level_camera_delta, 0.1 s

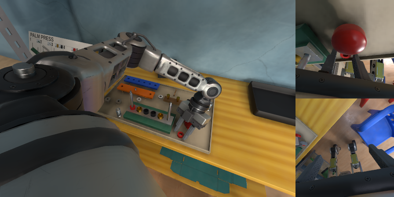R 337 180 57, 0 100 0, 60 0 -80, 110. L 136 484 293, -34 90 -27, 61 0 -79, 37. Base. Head 53 45. Camera 512, 0 70 71, 100 0 0

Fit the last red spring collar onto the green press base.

R500500500 L500500500500500500478 B500500500
